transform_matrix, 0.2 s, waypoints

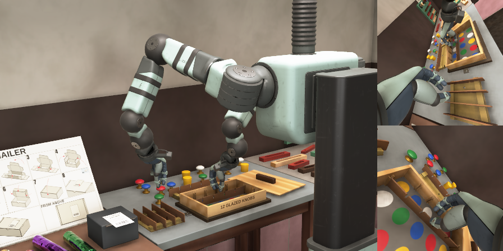R 442 2 834, 5 -4 -100, 100 -4 5, 14, tips 12 26 105, 20 52 105, 5 53 105, -8 34 55. L 418 258 915, -1 -1 -100, -62 79 0, 13, tips 13 -26 104, 20 -52 105, 5 -52 105, -8 -34 55. Base. Camera -892 1041 1451, 80 -55 -22, -57 -82 -3
right matrix: 0.045 0.998 0.049 0.442 0.998 -0.043 -0.043 0.002 -0.041 0.050 -0.998 0.834; gripper: 0.014; thumb: 0.012 0.026 0.105; index: 0.020 0.052 0.105; middle: 0.005 0.053 0.105; ring: -0.008 0.034 0.055
left matrix: -0.785 -0.619 -0.006 0.418 -0.619 0.785 -0.008 0.258 0.010 -0.002 -1.000 0.915; gripper: 0.013; thumb: 0.013 -0.026 0.104; index: 0.020 -0.052 0.105; middle: 0.005 -0.052 0.105; ring: -0.008 -0.034 0.055
base: 0.000 0.000 0.000

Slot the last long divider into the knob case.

right matrix: 0.036 0.999 0.032 0.478 0.999 -0.035 -0.032 0.002 -0.031 0.034 -0.999 0.863
left matrix: -0.785 -0.620 -0.006 0.419 -0.620 0.785 -0.007 0.257 0.009 -0.002 -1.000 0.915; thumb: 0.013 -0.026 0.105; index: 0.020 -0.052 0.106; middle: 0.005 -0.053 0.106; ring: -0.008 -0.034 0.056
